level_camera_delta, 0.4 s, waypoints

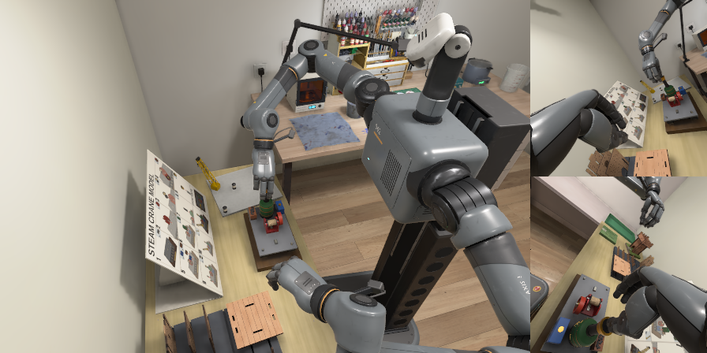R -7 731 735, -7 100 0, -2 0 -100, 35, tips 16 21 123, 26 72 125, 6 72 124, -13 40 66. L 43 651 365, -25 91 33, 63 41 -66, 4, tips 17 -36 124, 24 -57 124, 6 -56 125, -13 -57 121. Base. Camera 948, -1 68 74, 100 1 0

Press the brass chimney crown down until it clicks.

R499494502497499499504t504498501i500502500m500502500r500501499 L496501501500500500501t500500499i500500500m500499500r499499500 B500500500
